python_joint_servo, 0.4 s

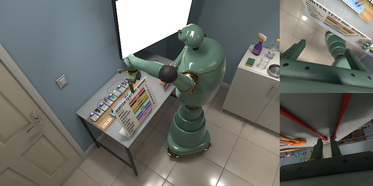R joints 16 53 -70 94 136 -22 78, 282 -156 17, 20 79 -57, -97 25 0, 21. L joints -9 145 20 113 164 -84 55, 378 287 500, 0 0 -100, 0 -100 0, 110. Torso joints 416. Base. Camera -24 1095 1487, 27 -58 -77, -94 -32 -10
right.servo_j([0.272, 0.934, -1.220, 1.643, 2.373, -0.386, 1.353])
right.gripper.move(0.021)
left.servo_j([-0.160, 2.524, 0.345, 1.979, 2.864, -1.461, 0.959])
left.gripper.move(0.110)
torso.move(0.416)
base.move(0.000, 0.000, 0.000)

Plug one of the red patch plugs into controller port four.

right.servo_j([0.291, 0.923, -1.226, 1.618, 2.378, -0.434, 1.357])
left.servo_j([-0.161, 2.525, 0.345, 1.978, 2.864, -1.461, 0.958])
